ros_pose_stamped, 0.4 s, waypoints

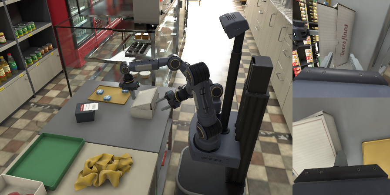R 572 -33 773, -19 -1 -98, 97 -14 -19, 0. L 376 15 772, 82 3 -57, -57 -2 -82, 55. Base. Camera 89 1261 1661, 24 -80 -54, -96 -27 -3
right_pose: {position: {x: 0.5717, y: -0.0328, z: 0.7734}, orientation: {x: -0.749, y: -0.655, z: 0.077, w: 0.060}}
right_gripper: {position: 0.0000}
left_pose: {position: {x: 0.3758, y: 0.0150, z: 0.7724}, orientation: {x: -0.639, y: 0.614, z: -0.322, w: 0.333}}
left_gripper: {position: 0.0555}
base: {forward: 0.0000, left: 0.0000, turn_left: 0.000}

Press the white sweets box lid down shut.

right_pose: {position: {x: 0.5246, y: -0.0285, z: 0.8347}, orientation: {x: -0.755, y: -0.655, z: 0.024, w: 0.020}}
left_pose: {position: {x: 0.3458, y: 0.0491, z: 0.7953}, orientation: {x: -0.639, y: 0.614, z: -0.321, w: 0.333}}
